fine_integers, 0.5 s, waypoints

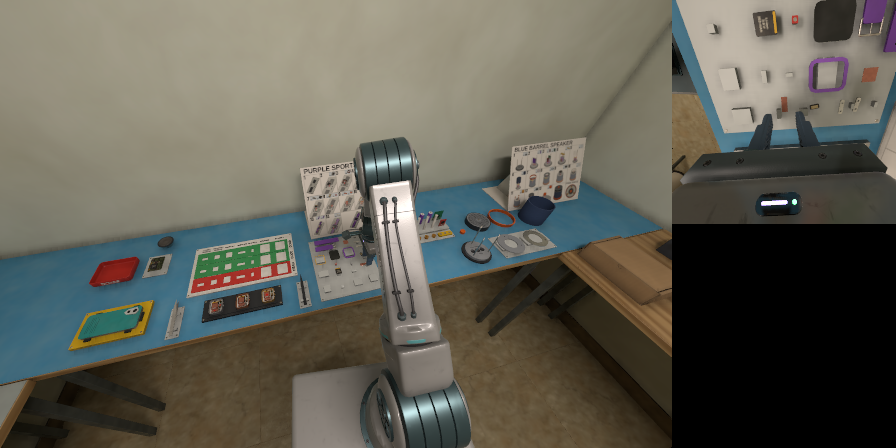R 553 -51 39, 0 0 -100, 99 13 0, 33. Base. Camera 5 140 771, 71 -9 -70, -13 -99 0
55252,-5078,3866,20699,23568,13,3284,0,0,0

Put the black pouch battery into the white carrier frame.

52673,6394,3386,20599,23658,11,3284,-24,0,2
